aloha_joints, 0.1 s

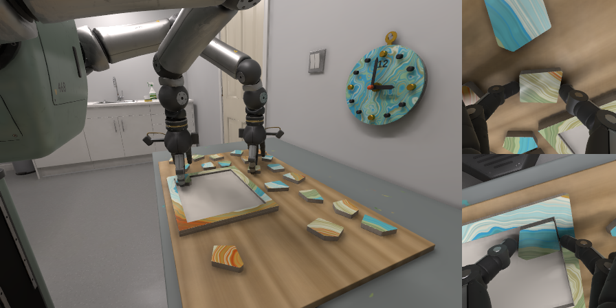R joints 104 -5 -107 114 -63 3 129, 336 101 47, 1 9 -100, 19 98 9, 51, tips 0 -36 145, 23 91 138, 0 33 147, -23 91 138. L joints 109 13 -132 85 -55 22 -143, 589 111 34, 0 0 -100, -58 -82 0, 46, tips 0 33 145, 23 -100 131, 0 -31 147, -23 -100 131. Torso joints 672. Base. Camera 268 -501 305, 34 89 -31, 93 -36 -2
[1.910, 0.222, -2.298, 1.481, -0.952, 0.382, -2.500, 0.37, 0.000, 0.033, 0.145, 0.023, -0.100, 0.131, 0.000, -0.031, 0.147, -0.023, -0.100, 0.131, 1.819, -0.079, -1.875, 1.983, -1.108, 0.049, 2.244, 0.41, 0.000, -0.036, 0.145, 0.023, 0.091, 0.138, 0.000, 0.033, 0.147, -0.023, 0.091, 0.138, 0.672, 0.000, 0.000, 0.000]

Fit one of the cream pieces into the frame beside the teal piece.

[1.909, 0.221, -2.298, 1.480, -0.952, 0.381, -2.500, 0.24, 0.000, 0.029, 0.145, 0.023, -0.103, 0.128, 0.000, -0.027, 0.146, -0.023, -0.103, 0.128, 1.850, -0.071, -1.864, 1.995, -1.104, 0.076, 2.257, 0.45, 0.000, -0.038, 0.145, 0.023, 0.100, 0.131, 0.000, 0.037, 0.147, -0.023, 0.100, 0.131, 0.672, 0.000, 0.000, 0.000]
